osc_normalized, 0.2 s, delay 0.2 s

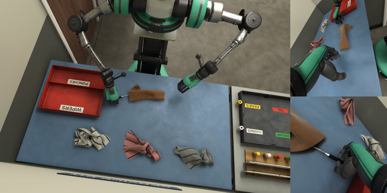R 466 -197 820, -5 1 -100, 92 40 -4, 1, tips 17 34 106, 19 57 108, 7 44 67, -10 41 59, -22 41 54. L 347 241 937, 1 0 -100, -50 87 0, 60, tips 15 -9 125, 21 -84 126, 4 -84 126, -13 -85 122, -28 -87 109. Base. Camera 909 -25 2083, -36 2 -93, -13 99 7

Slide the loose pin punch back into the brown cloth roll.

[-0.022, 0.036, 0.005, 0.013, 0.006, -0.022, 1.00, 0.000, 0.013, -0.006, 0.002, -0.009, -0.004, 0.000, 0.001, -0.008, 0.000, 0.001, -0.011, 0.004, 0.000, -0.006, 0.000, 0.000, 0.000, 0.000, 0.000, 0.000, -0.24, 0.000, 0.000, 0.000, 0.000, 0.000, 0.000, 0.000, 0.000, 0.000, 0.000, 0.000, 0.000, 0.000, 0.000, 0.000, 0.000, 0.000, 0.000]
